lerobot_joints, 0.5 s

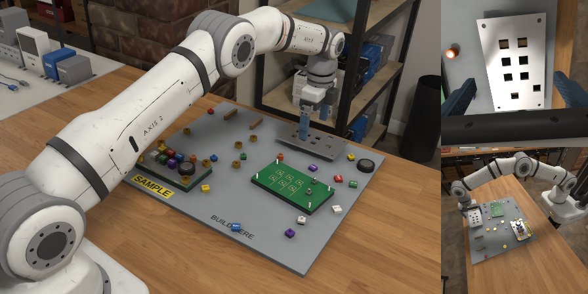R joints 3 64 47 0 69 -96, 794 -43 928, -1 0 -100, 100 5 -1, 109. Torso joints 539. Base. Camera -94 -450 1508, 64 52 -57, 63 -78 0
{"j1.pos": 3.3, "j2.pos": 64.3, "j3.pos": 46.6, "j4.pos": -0.3, "j5.pos": 69.3, "j6.pos": -96.2, "grip.pos": 99, "t1.pos": 539.2, "forward.pos": 0.0, "left.pos": 0.0, "turn_left.pos": 0.0}

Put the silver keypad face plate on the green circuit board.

{"j1.pos": 3.3, "j2.pos": 65.8, "j3.pos": 46.6, "j4.pos": -0.3, "j5.pos": 67.5, "j6.pos": -96.7, "grip.pos": 99, "t1.pos": 539.2, "forward.pos": 0.1, "left.pos": 0.0, "turn_left.pos": 0.0}
